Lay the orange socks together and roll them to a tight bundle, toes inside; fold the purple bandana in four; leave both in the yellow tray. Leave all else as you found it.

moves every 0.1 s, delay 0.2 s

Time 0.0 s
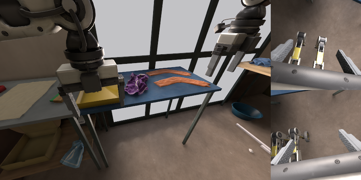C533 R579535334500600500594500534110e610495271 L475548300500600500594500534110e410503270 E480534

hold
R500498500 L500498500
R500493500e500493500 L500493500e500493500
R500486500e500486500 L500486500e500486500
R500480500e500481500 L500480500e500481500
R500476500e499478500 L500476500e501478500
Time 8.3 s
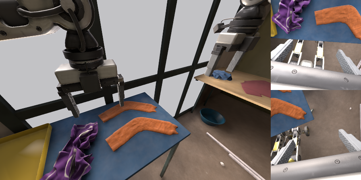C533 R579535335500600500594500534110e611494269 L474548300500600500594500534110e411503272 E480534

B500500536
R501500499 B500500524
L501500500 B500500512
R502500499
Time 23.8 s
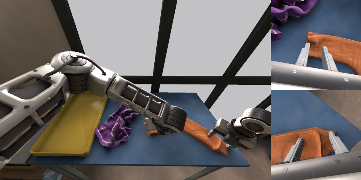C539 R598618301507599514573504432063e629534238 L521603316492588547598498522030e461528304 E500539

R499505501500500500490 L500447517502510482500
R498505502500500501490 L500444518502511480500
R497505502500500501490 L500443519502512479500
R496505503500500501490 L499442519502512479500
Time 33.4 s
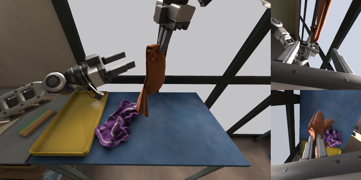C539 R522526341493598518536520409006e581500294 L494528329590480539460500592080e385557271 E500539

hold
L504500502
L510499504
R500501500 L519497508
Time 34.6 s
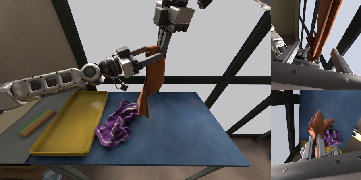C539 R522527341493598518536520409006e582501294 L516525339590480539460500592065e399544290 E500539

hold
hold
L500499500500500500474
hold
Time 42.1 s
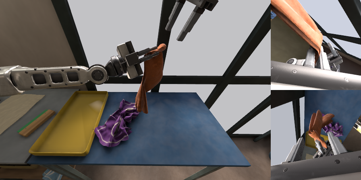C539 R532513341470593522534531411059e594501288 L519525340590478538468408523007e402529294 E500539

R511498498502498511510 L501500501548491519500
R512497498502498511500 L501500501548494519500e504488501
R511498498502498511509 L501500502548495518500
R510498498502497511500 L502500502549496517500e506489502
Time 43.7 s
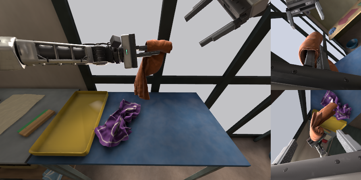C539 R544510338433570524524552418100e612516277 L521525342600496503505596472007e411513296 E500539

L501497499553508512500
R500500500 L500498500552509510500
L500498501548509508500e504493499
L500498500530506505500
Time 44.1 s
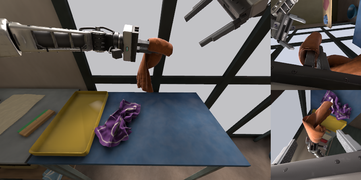C539 R544510339433570524524552418100e612516277 L522524342599515498489586550007e414507296 E500539

L500499500511502502500
L500501500
hold
hold
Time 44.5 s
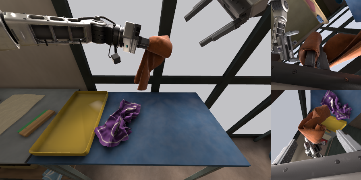C539 R544510338433570524524551418100e612516277 L522523342598522497488561578007e414505295 E500539

hold
L499500500
L499499500
hold
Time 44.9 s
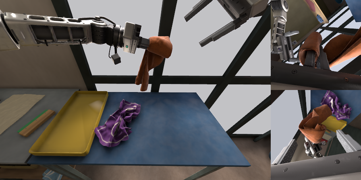C539 R544510338433570524524551418100e612516277 L522523342598522497488562578007e414506295 E500539

hold
hold
hold
hold
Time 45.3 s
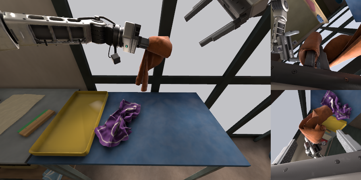C539 R544510338433570524524551418100e612516277 L521523342598522497488562578007e414505295 E500539

hold
hold
hold
hold
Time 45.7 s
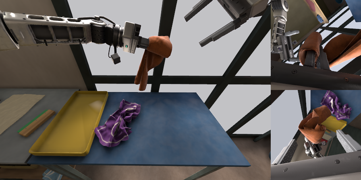C539 R544510338433570524524551418100e612516277 L521523342598522497488562578007e414505295 E500539

hold
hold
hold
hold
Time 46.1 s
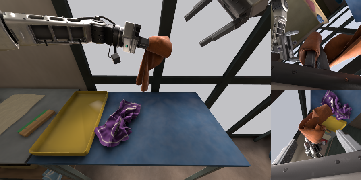C539 R544510338433570524524551418100e612516277 L521523342598522497488562578007e414505295 E500539

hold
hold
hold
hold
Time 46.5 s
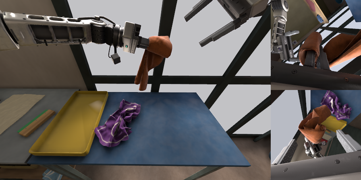C539 R544510338433570524524551418100e612516277 L521523342598522497488562578007e414505295 E500539

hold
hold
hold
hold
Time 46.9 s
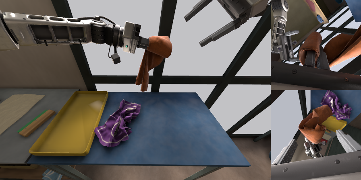C539 R544510338433570524524551418100e612516277 L521523342598522497488562578007e414505295 E500539

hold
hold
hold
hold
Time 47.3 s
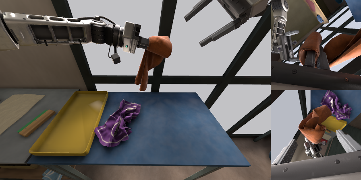C539 R544510338433570524524551418100e612516277 L521523342598522497488562578007e414505295 E500539

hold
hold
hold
R499500500 L500499499521505502500
R498501500 L499498499542509505500
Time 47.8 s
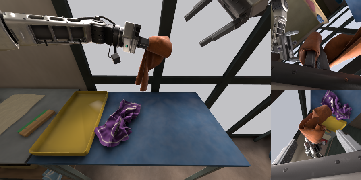C539 R544510338433570524524551418100e612516277 L521523342598522497488562578007e414505295 E500539

R496503500 L498498499549510507500e498495497
R494504500 L499498499548509507500
R493504500 L499497499548509507500
R493504501 L498497499547510509500e496492494
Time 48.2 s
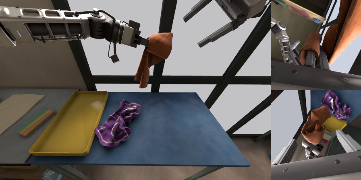C539 R543511339433570524524552418100e612516277 L521522341595530501497508600007e414505295 E500539

R493503501 L498497499546510510500
R493503500 L498499498546510510500
R493504500 L498499498545511511500e496490493
R493504500 L498499498544512512500
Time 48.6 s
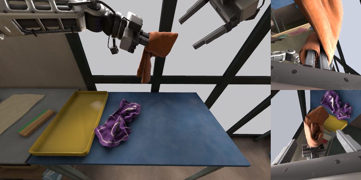C539 R539512339433570524524552418100e611516279 L520521341591539513517436575007e411501292 E500539

R493504500 L498499498544513512500
R493504500 L498499498544513512500
R493504501 L498500498544513513500
R493504500 L498500497543513514500e497491493
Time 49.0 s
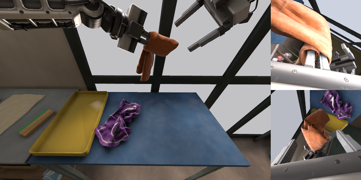C539 R536514339433570524524551418100e610517279 L519521340587543523538410523007e410499290 E500539

R493504500 L497501498543513515500
R493504501 L497501498543512516500
R492505501 L498501497542512517500e502481488
R489507501 L498501497541512519500
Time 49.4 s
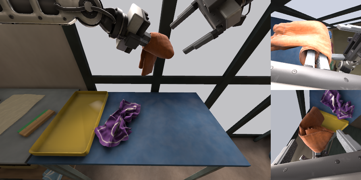C539 R533516339433570524524552418100e610517280 L518521339583542536555433451007e408495286 E500539

R484511502e496499504 L498502499540512521495
R480515504 L498502500537511521500e515470482
R479516504 L499501500523507513500
R481515504 L500499499508502504500
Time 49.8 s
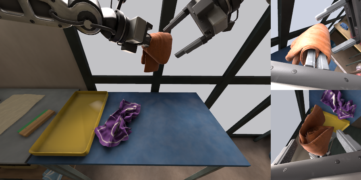C539 R528520340433570524524551418100e609517282 L518522338579541545556484418005e410487282 E500539

R485512503
R491508502
R496503501
L500500500501500501500
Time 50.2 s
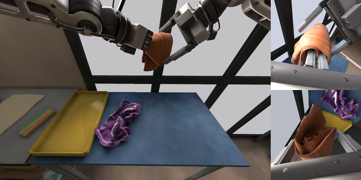C539 R520526341433570524524551418100e606519285 L517522338578541548553499415005e414481278 E500539

hold
hold
hold
hold
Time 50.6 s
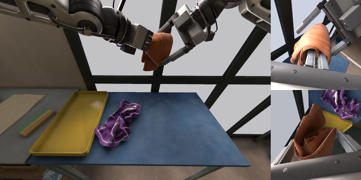C539 R520526342433570524524551418100e605519285 L517522338577541548553500415005e414481278 E500539

hold
hold
hold
hold
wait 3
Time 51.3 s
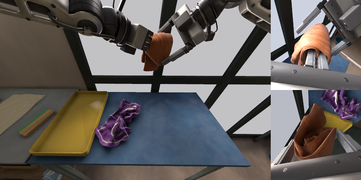C539 R520526342433570524524552418100e605519285 L517522338577541548553500415005e414481278 E500539

hold
R500500500500500500460
R500500500500500500460
R500500500500500500460
R500500500500500500490
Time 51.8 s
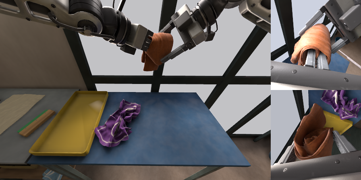C539 R520526342433570524524552418067e605519285 L517522338577541548553500415005e414481278 E500539

R499500499500500500490
R499500499500500500490
R500500500500500500490
R500501499500499500490
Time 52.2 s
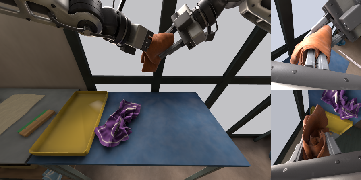C539 R520526342433570524524552418034e605519285 L517522338577541548553500415005e414481278 E500539

R500501499500499500490
R500501499499500500490
R499501499499500500490
R499501498500499500490
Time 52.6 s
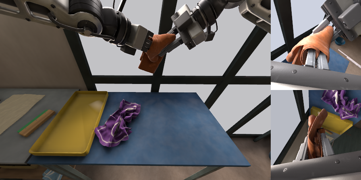C539 R520526342433570524523551417020e605519285 L518522337577541548553500415005e414481278 E500539

R499501498500499500490
R499501498500499499492
R499501498500499499492
R499501498500499500492
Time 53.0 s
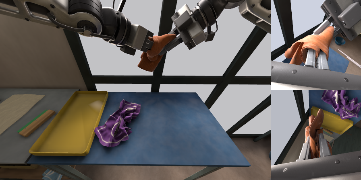C539 R520526342432570524523551417015e605519285 L517522337577541548553500415005e414481278 E500539

hold
hold
hold
hold
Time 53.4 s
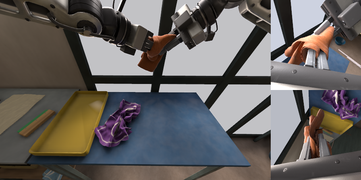C539 R520526342433570524523551417015e605519285 L517522337577541548553500415005e414481278 E500539

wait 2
L499498502e496505503
R500502499 L498497502500499499511e494507504
R502503500 L496496501
R504504500 L495495499500500499505
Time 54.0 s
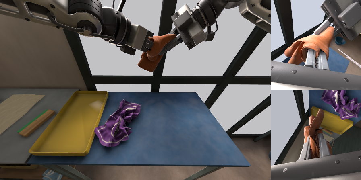C539 R520526342432570524523551417015e605519285 L517522337577542548553500415005e413481278 E500539

R505504502 L493495497
R506504504 L492495496
R509505505 L489494494
R511505505 L487493492
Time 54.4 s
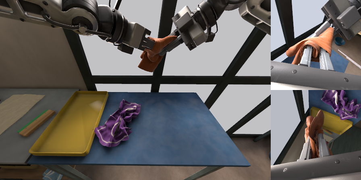C539 R521527342432570524524552418013e606520285 L515521337578541548553499415019e410483278 E500539

R511506507 L484493491
R511507508 L480494490500499501500
R510508506 L473498489499496504500
R507508504 L465504490498493507500e479502477
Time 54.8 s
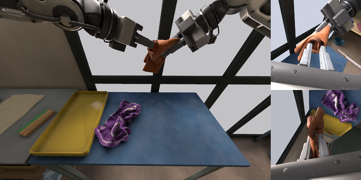C539 R526530345432570524524551418013e607522284 L509518333577541548553499415020e401486273 E500539

R503509502 L457511490497491509500e475508476
R501510501 L451516491497489511500e473514477
R500510500 L448518492497488512500e473519479
R499510499 L448518492496487512500e475521480
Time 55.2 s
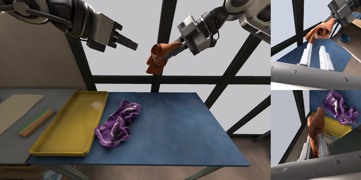C539 R528533347432570524524552418013e608524283 L495519329569548554560503420020e393488266 E500539

R495512497500502498500 L447520492494486511500e478523483
R490515494500505496500 L445521493491485510509e480524484
R481517489500508493500 L443523496486483508500
R474520485501511490500 L443525498482480506510
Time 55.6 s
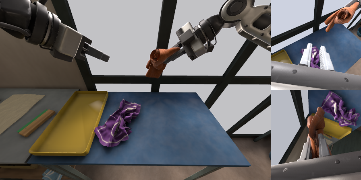C539 R527538346434571525524551418013e609525283 L472527325549562562574509433020e382497257 E500539

R470522483501513489500 L442526498480478505500
R469523481500513488500 L442527497480478504506
R469522481500513488500e472482520 L442527497479478504500
R470521481501513489500e466482521 L443525497480478504508
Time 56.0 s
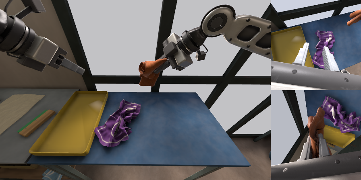C539 R516548339451579536517549415013e603520288 L444539323523582553591502458042e375508250 E500539

R476517484501511491500e468485518 L454520497484482503500
R482513488500509493500 L465516498487486502500e498510503
R484512490500508494500e471517519 L470513498489488502500e498511504
R485511491500507495500e469549523 L473512499490490502500
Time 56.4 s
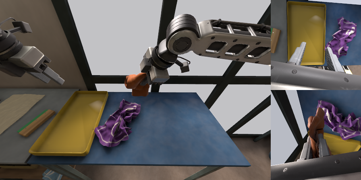C539 R504556332470585544511549413013e590514295 L423549322507594533599498485050e374512250 E500539

R488509492499506496500e470557519 L478510499492491502500
R494506495500504497500e476542510 L486506499495494502500
R498502498500502499500 L494502499
L499500500
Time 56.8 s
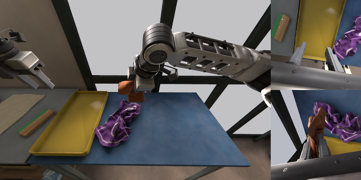C539 R498560328481587546507548412013e577533303 L412553321501598521600499499050e373514250 E500539

L500499500500500500500
L500500500
hold
hold
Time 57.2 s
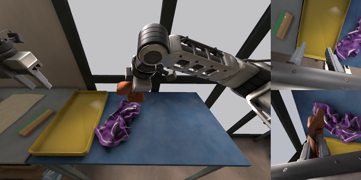C539 R498560328482587546507548412013e577533303 L412553321500598520600500500050e373514250 E500539

B500500507
B500500522
R499500500 B500500540
L499500499 B500500553
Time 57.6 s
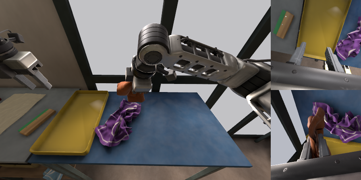C539 R498560328481587546507548412013e577533302 L412553321500598520600500500050e374514251 E500539

R498500499 L499500499 B500500559
B500500555
R500500500 B500500543
B500500525
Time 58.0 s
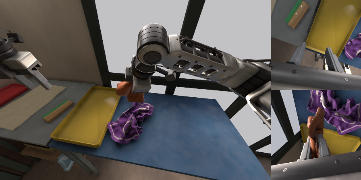C539 R497560328481587546507548412013e578533301 L411553321500598520600500500050e374514253 E500539

L501500501
R502500500
L501500501
hold
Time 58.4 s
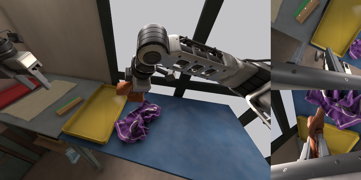C539 R498560328482587546506548412013e576533303 L412553321500598520600500500050e373514250 E500539

hold
R500500500
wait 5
R495501499498500500500
R488503498496501501500e487506503
